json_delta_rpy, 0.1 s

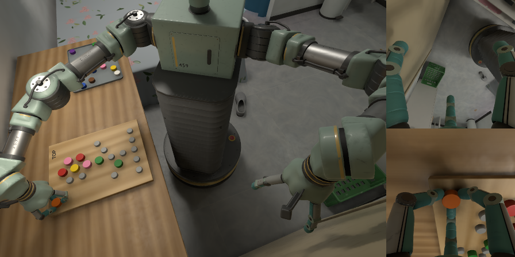R 635 -394 810, -1 0 -100, -100 -5 1, 27, tips 0 -21 144, 19 12 144, -19 12 144. L 498 329 1040, 0 0 -100, 0 -100 0, 142, tips 0 82 147, 71 -41 147, -71 -41 147. Base. Camera 683 151 1574, -50 -15 -85, -23 97 -4

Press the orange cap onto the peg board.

{"right": {"position": {"x": -0.4, "y": -0.5, "z": 0.9}, "grip": 0.27, "thumb": {"thumb_x": 0.0, "thumb_y": -6.3, "thumb_z": 1.0}, "index": {"index_x": 5.0, "index_y": 3.5, "index_z": 1.1}, "middle": {"middle_x": -5.8, "middle_y": 3.5, "middle_z": 1.0}}, "left": {"position": {"x": -0.6, "y": 0.0, "z": 0.3}}}
